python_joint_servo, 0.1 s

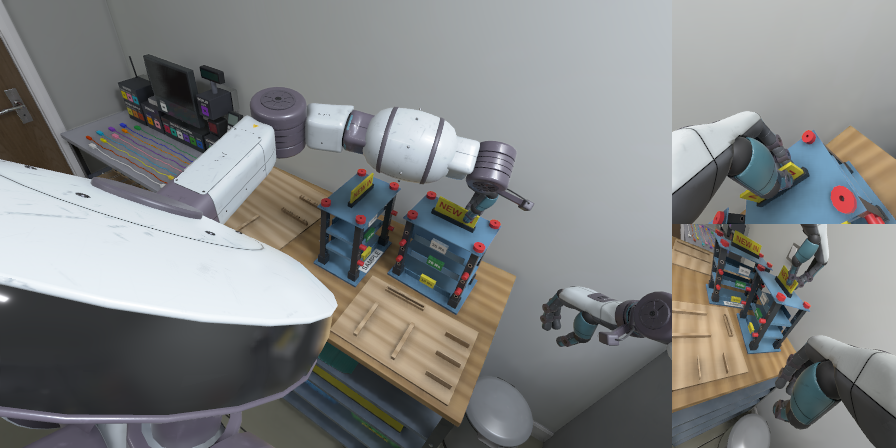R joints 117 56 -110 96 107 -42 -22, 754 -244 197, 1 0 -100, 60 80 1, 19, tips 22 39 153, 34 78 155, 9 78 154. L joints 117 27 -98 89 57 -84 73, 842 64 293, 0 18 -98, -98 -18 -4, 0, tips 21 -47 153, 32 -66 155, 9 -68 154. Torso joints 513. Base. Camera 68 -180 890, 54 51 -67, 72 -69 5
right.servo_j([2.050, 0.978, -1.912, 1.668, 1.873, -0.734, -0.380])
right.gripper.move(0.019)
right.move_thumb(0.022, 0.039, 0.153)
right.move_index(0.034, 0.078, 0.155)
right.move_middle(0.009, 0.078, 0.154)
left.servo_j([2.037, 0.469, -1.703, 1.560, 1.002, -1.460, 1.266])
left.gripper.move(0.000)
left.move_thumb(0.021, -0.047, 0.153)
left.move_index(0.032, -0.066, 0.155)
left.move_middle(0.009, -0.068, 0.154)
torso.move(0.513)
base.move(0.000, 0.000, 0.000)

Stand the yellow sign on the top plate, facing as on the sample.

right.servo_j([2.050, 0.979, -1.911, 1.668, 1.874, -0.734, -0.382])
right.move_index(0.033, 0.078, 0.155)
left.servo_j([2.023, 0.497, -1.685, 1.583, 0.995, -1.426, 1.292])
left.move_thumb(0.024, -0.068, 0.146)
left.move_index(0.030, -0.053, 0.149)
left.move_middle(0.008, -0.058, 0.149)
